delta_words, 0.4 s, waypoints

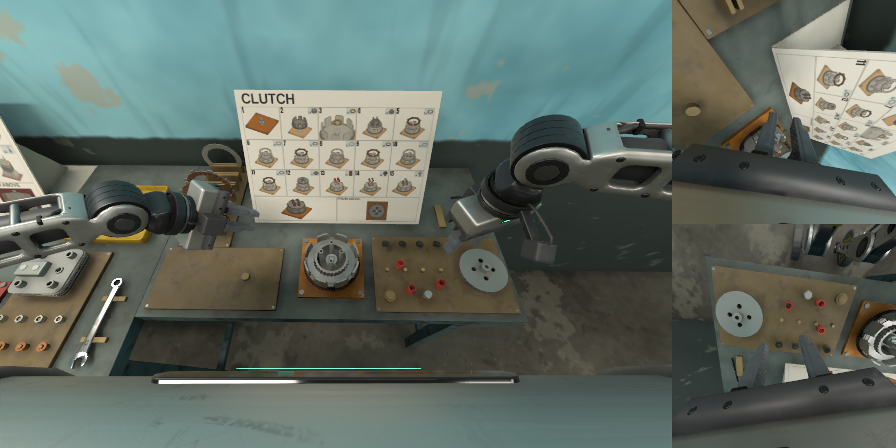R 230 393 212, 0 100 0, -94 0 -33, 42. L -178 422 281, 57 72 40, 38 -66 65, 20. Base. Head 0 57. Camera 526, 0 84 54, 100 0 0

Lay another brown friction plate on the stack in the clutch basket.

R right 0 L left 66 up 22 away 49 tipnear 18 ccw 17 tipleft 14 B500500500 E500499
